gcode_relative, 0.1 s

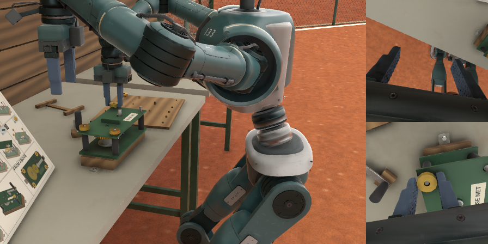R 423 -153 119, 0 -1 -100, -99 17 0, 31. L 416 322 317, 0 0 -100, 0 -100 0, 80. Base. Camera 120 1163 559, 6 -93 -35, -100 -7 2

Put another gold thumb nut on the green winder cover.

T1 G91 G1 X0.0 Y0.0 Z0.0 A0.0 B0.0 C0.0 S43.1
